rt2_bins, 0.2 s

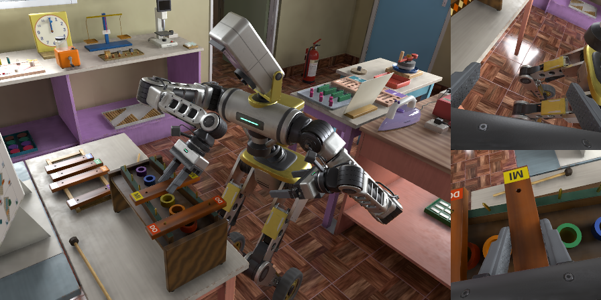R 500 9 980, 72 -18 -67, -24 -97 0, 37. L 245 239 959, -1 -85 -52, -100 -1 3, 110. Base. Camera 1016 625 1599, -66 -53 -53, -64 77 4

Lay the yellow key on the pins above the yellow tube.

0 128 127 122 128 128 128 255 128 128 128 128 128 128 0 128 128 128
